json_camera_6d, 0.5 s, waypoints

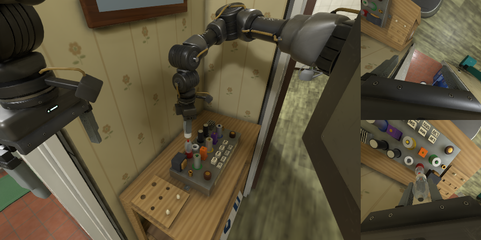R 30 30 724, 5 81 58, 21 56 -80, 35. L -189 69 299, 6 82 58, -28 57 -77, 110. Base. Camera 671, -6 -82 -58
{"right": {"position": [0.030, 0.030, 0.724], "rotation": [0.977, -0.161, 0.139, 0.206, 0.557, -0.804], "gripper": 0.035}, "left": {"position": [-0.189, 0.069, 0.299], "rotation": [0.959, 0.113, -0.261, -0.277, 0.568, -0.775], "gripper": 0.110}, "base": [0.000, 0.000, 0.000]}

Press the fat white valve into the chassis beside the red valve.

{"right": {"position": [0.066, 0.042, 0.797], "rotation": [0.977, -0.165, 0.135, 0.206, 0.558, -0.804], "gripper": 0.000}, "left": {"position": [-0.188, 0.069, 0.300], "rotation": [0.959, 0.113, -0.261, -0.278, 0.568, -0.775], "gripper": 0.110}, "base": [0.000, 0.000, 0.000]}
